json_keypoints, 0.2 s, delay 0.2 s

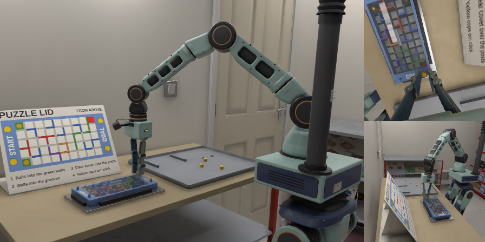R 505 320 63, 1 -1 -100, 100 0 1, 22. Base. Camera -516 1041 459, 73 -67 -17, -67 -74 3
{"arm": {"points": [504.2, 321.0, 182.7, 483.7, 320.2, 62.6, 526.2, 320.2, 62.9]}, "base": [0.0, 0.0, 0.000]}

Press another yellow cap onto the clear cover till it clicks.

{"arm": {"points": [504.2, 321.2, 189.0, 482.6, 320.2, 68.8, 527.2, 320.2, 69.1]}, "base": [-0.2, -0.1, 0.000]}
